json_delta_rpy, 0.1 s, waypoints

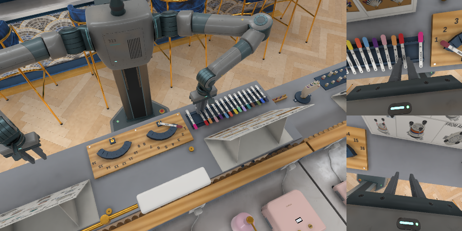R 532 -481 114, 0 0 -100, 14 -99 0, 38. L 433 309 37, -1 0 -100, 17 -99 -1, 17. Base. Camera 1054 -22 1067, -51 15 -85, 27 96 1

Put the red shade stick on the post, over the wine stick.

{"right": {"position": {"x": 0.0, "y": -0.4, "z": -0.2}}, "left": {"position": {"x": 0.7, "y": -2.2, "z": -3.5}}}
